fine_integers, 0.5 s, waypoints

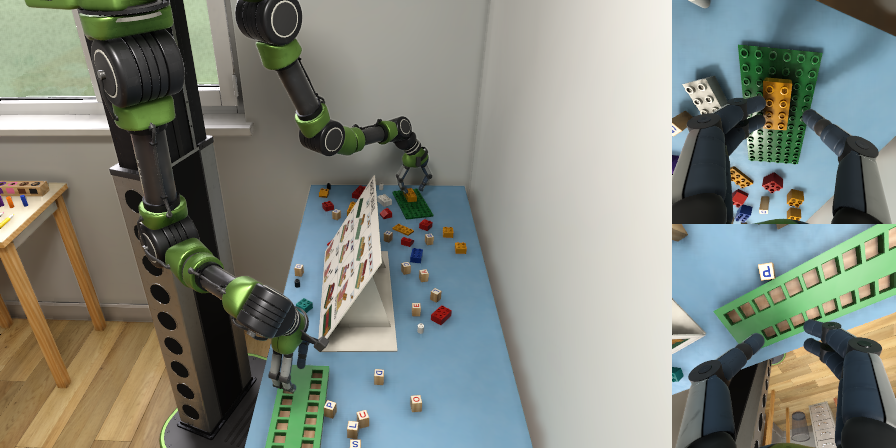R 359 -266 857, 0 0 -100, 0 -100 0, 43, tips 0 -31 145, 12 30 147, -12 30 147. L 308 710 789, -3 -1 -100, 84 54 -3, 40, tips 0 29 145, 12 -28 146, -12 -28 146. Base. Camera 783 -926 1693, -37 77 -53, 91 41 -3
35867,-26580,85686,-31396,-58,-45,4333,0,-3085,14548,1152,2958,14675,-1151,2958,14675,30790,70990,78920,-14972,-27382,283,4037,0,2944,14526,1152,-2804,14627,-1152,-2802,14624,0,0,0

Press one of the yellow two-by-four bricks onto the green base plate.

35877,-26567,85685,-31393,-58,-34,4428,0,-3113,14553,1152,3047,14695,-1151,3046,14695,32268,71927,77354,-15057,-27538,-19,4018,0,2866,14523,1152,-2735,14623,-1152,-2733,14620,-2,2,0
